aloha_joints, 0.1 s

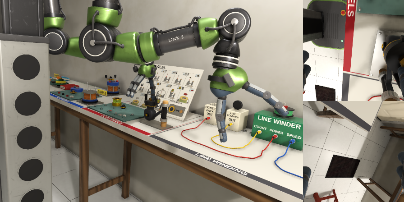R joints 61 -12 118 -8 -111 -2, 235 -556 184, 19 -55 -82, 46 -68 56, 126, tips 0 -75 146, 12 74 147, -12 74 147. L joints -37 -1 101 -17 -77 -143, 404 -8 137, -20 0 -98, 98 -1 -20, 126, tips 0 78 145, 12 -74 147, -12 -73 147. Torso joints 789. Base. Camera -327 -747 338, 72 67 -21, 69 -72 7
[-0.648, -0.019, 1.769, -0.291, -1.347, -2.493, 1.00, 0.000, 0.078, 0.145, 0.012, -0.074, 0.147, -0.012, -0.073, 0.147, 1.063, -0.212, 2.067, -0.134, -1.945, -0.038, 1.00, 0.000, -0.075, 0.146, 0.012, 0.074, 0.147, -0.012, 0.074, 0.147, 0.789, 0.000, 0.000, 0.000]

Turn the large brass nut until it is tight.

[-0.643, -0.049, 1.799, -0.290, -1.351, -2.493, 1.00, 0.000, 0.072, 0.147, 0.012, -0.074, 0.147, -0.012, -0.074, 0.147, 1.061, -0.214, 2.069, -0.134, -1.945, -0.037, 1.00, 0.000, -0.075, 0.146, 0.012, 0.074, 0.147, -0.012, 0.074, 0.147, 0.789, 0.000, 0.000, 0.000]
